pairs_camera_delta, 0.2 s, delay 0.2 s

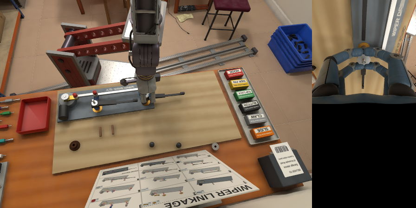R -43 -34 730, -5 45 89, -24 -87 43, 0, tips 19 -9 129, 18 6 129, -18 6 129, -18 -6 130. Base. Camera 1508, 5 -45 -89

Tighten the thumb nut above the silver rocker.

position x=+0 y=+0 z=-1 rotation rx=+0.0 ry=+0.1 rz=+0.0 grip=+24 thumb thumb_x=+0 thumb_y=-11 thumb_z=+1 index index_x=+0 index_y=+14 index_z=+1 middle middle_x=+0 middle_y=+14 middle_z=+2 ring ring_x=+0 ring_y=-14 ring_z=+1 | base forward=+0 left=+0 turn_left=+0.0
